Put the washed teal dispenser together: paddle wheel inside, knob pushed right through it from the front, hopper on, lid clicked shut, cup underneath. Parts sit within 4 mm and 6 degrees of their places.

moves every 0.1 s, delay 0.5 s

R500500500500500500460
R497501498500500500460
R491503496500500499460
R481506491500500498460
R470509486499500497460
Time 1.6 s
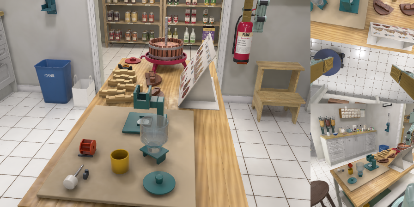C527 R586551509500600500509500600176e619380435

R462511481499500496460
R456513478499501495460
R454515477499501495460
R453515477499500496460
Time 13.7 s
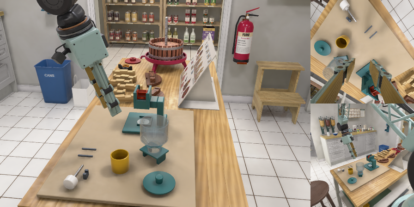C527 R463597437523596517442500581050e522431399

R481516464493483505500
R481517465493483505500
R482518465492483504500
R482519467492483504500
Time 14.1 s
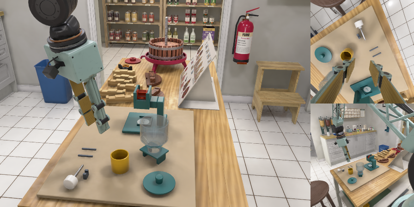C527 R455603422512598515423500564050e520431391

R484521471493485503500
R489520478494488503500
R494516487495492502500
R497509496496495502500
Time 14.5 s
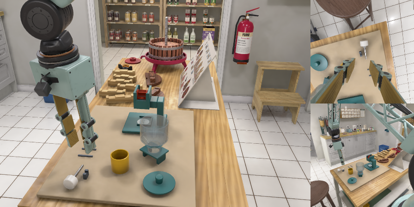C527 R447610406505600509410500543050e516434385

hold
hold
R501500500
hold
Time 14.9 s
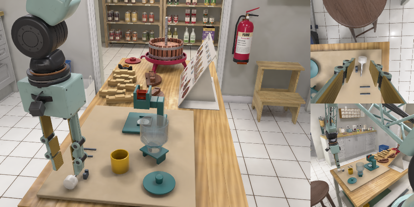C527 R442618397501600502403500525050e512440383

hold
R500505500
R500512500
R501520500
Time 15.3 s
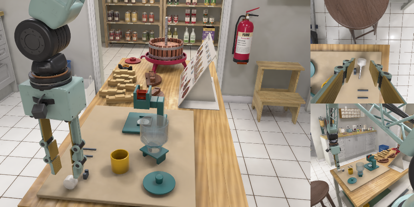C527 R442619396500600500403500523050e512440384

R501523500
R500521500
R500517500
R500508500
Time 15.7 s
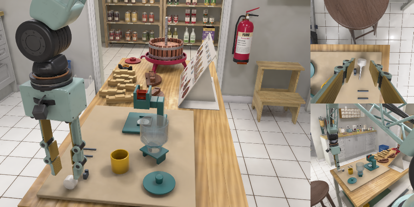C527 R442621396500600500403500524050e511442384

hold
hold
R500500500500500500475
hold
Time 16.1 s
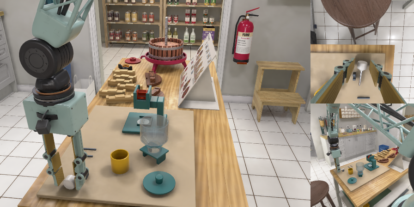C527 R442630396500600500403500524050e508448385

hold
hold
hold
hold
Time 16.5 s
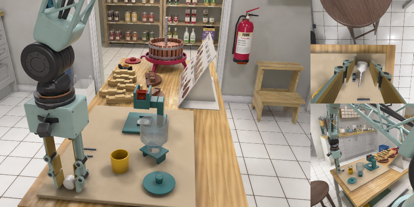C527 R442631396500600500403500524050e508448385

hold
R500500500500500500493
hold
hold
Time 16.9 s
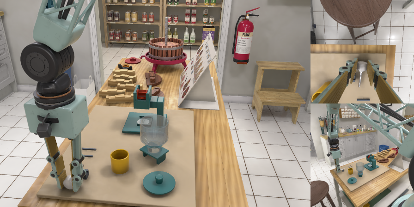C527 R442631396500600500403500524031e508448385

R500500500500500500504
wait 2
R500494500
R500487501500501500500
R503477506500506500500
R507473512500511500500
R514474521500515499500
R518478529500517499500
R521484536499518499500
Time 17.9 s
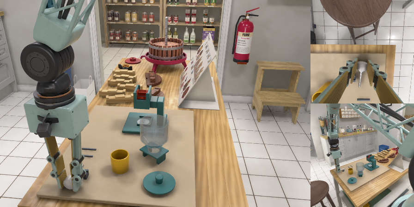C527 R442629396500600500403500524031e509447385

R522488537499518499500
R522492538500518499500
R521494538501518499500
R518494540501518499500
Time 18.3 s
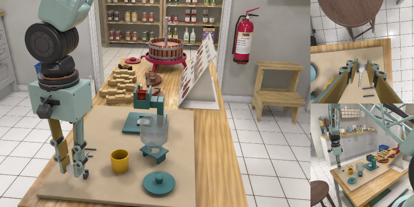C527 R446619403499600500408499540031e515437390

R515494541501518499500
R512494542501518499500
R508494543501518499500
R503494543501518499500
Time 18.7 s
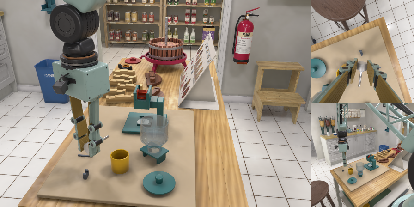C527 R455614419499600499423500563031e521432401

R499494544501518499500
R496494544501517500500
R493495544501517500500
R490494543501518500500
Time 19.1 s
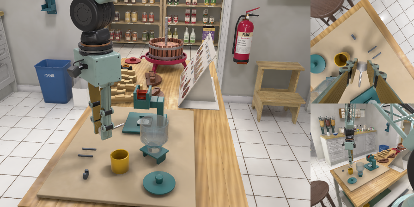C527 R461611436499600499442500582031e526431412

R488494542502518501500
R490495543502518501500
R492495542502517501500
R498495538501516501500
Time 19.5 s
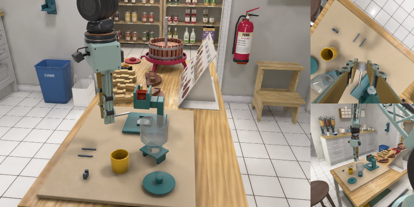C527 R460609455501600499465501594031e528435423

R503496531501514501500
R508497519501510501500
R510498508501506500500
hold
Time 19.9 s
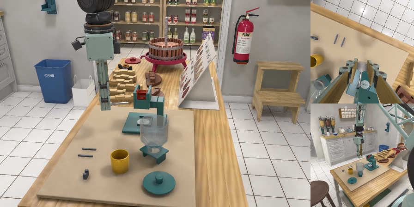C527 R456606473501600499491501600031e529441432

hold
R500500500
hold
R501500500
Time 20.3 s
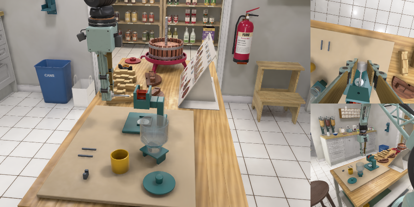C527 R458605484500600499510501600031e532442437

R504500499
R509500499
R512500499
R513500498
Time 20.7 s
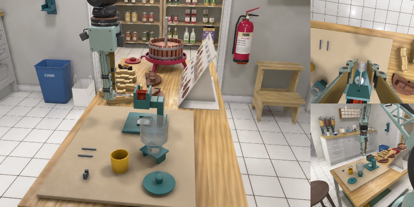C527 R459605484500600500511500599031e532441437

R514500498
R516500498
R517500499
R518500498
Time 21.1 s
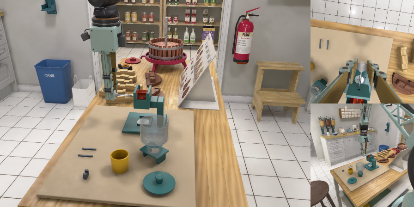C527 R461605484500600500511500599031e534439437

R517500497
R517500497
R516500498500500498500
R513500499
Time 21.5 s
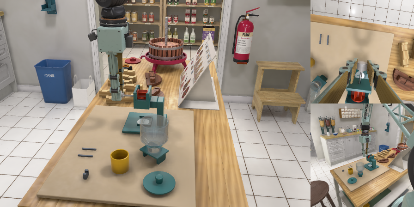C527 R467605483500600500511500599031e537435437

R507500499
hold
hold
R502500500
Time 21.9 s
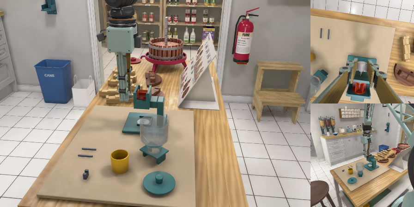C527 R475605482500600500510500599031e540432437

R502500500500500500515
hold
hold
hold
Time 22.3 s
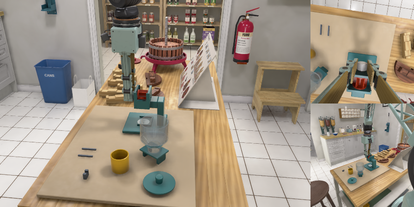C527 R477605482500600500511500599031e540431437

hold
hold
hold
hold
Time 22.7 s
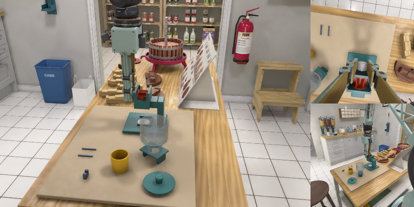C527 R477605482500600500511500599031e540431437

R500499500
R500494500
R500487500
R500477500
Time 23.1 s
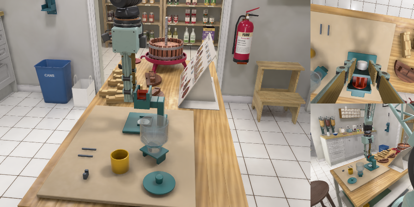C527 R477605482500600500511500599046e540431438

R500471499
R502474496500497500500
R504481489500494500500
R509487478499489500500
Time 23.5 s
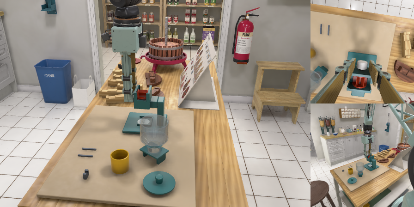C527 R477603482500600500511500599046e541429437

R513489468499486499540
R516492461500484499540
R516495458500482499540
R518496457499482499540
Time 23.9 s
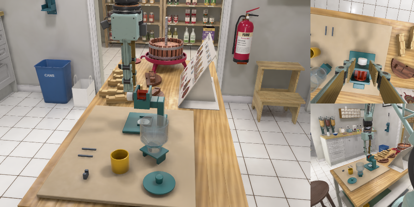C527 R478593481500600501508499600046e545422433

R518497458499482499534
R518499458499482499500
R517500458499482499500
R517503458498482499500
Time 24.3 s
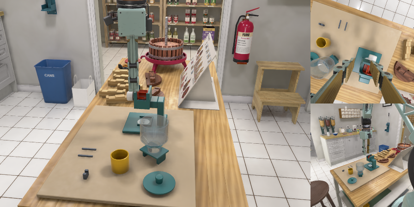C527 R483589467500600501487499599067e548413424

R516505459498483499500
R515510464498484499500
R513513471499486499500
R508513483499490499500
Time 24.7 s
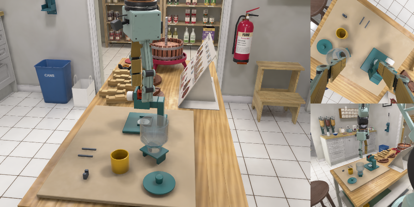C527 R491588449499600502461498592108e550405414

R503510492498494499500
R500506498
R500503500
hold
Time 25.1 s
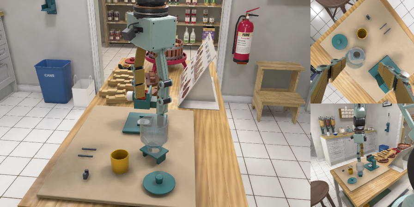C527 R498591433499600501439499579108e550403407

hold
R500507500
R500514500
R500523500
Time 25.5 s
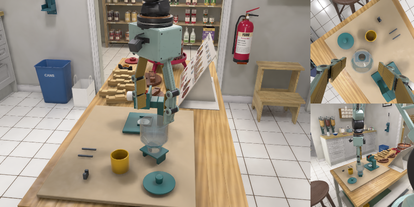C527 R499594430500600500433500574108e548404407

R500526500
R501524500
R500518500
R501509500
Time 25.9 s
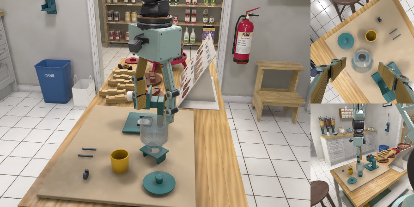C527 R499596430500600500433500575108e546406408

R500503500
hold
R500500500501500500475
R499500500
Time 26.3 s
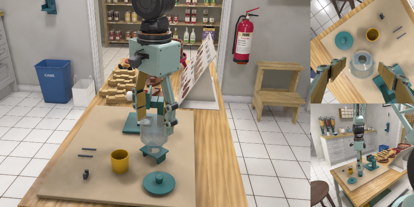C527 R499606430500600499433501575108e540413411

R499500500500500500500
hold
R500500500
hold
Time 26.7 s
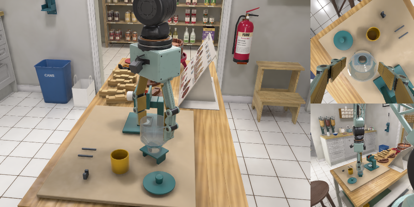C527 R500608430500600500434500575108e540414411

hold
hold
R500494500500501500500
R500486501500503500500
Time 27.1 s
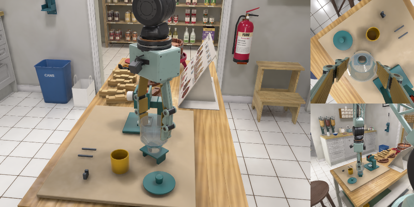C527 R499608430500600500433500575085e540414411

R500473502501508501500
R499463504501513501500
R498456509501516501500
R497454516502518501500
R495456523502519501500
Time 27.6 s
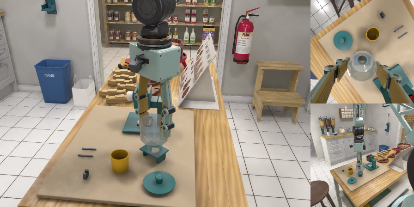C527 R499605430500600500435500576085e541412410

R494459528502519501500
R492465536502519500500
R491470540502518500500
R489476543503518500500
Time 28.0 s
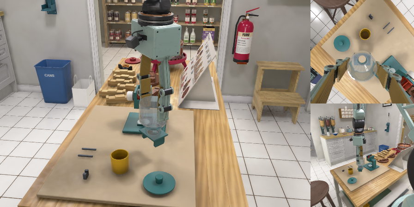C527 R498588434498600503453497588085e552400407

R490480546503518501500
R490484548504519501500
R490488548504519500500
R490494543504516500500
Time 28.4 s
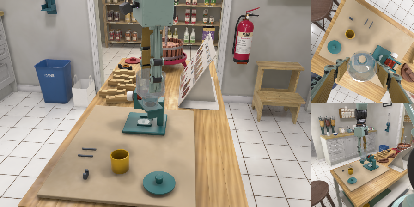C527 R495572448498600505480495598085e561395409

R491501536503513500500
R495507523503510500500
R497510511503506500500
R499508503503503501500
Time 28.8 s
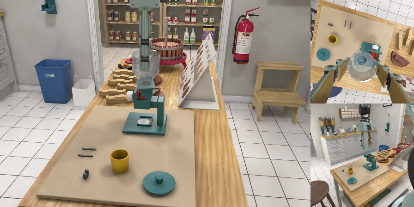C527 R491565467500600508507492599085e562397416

hold
hold
hold
R500505499
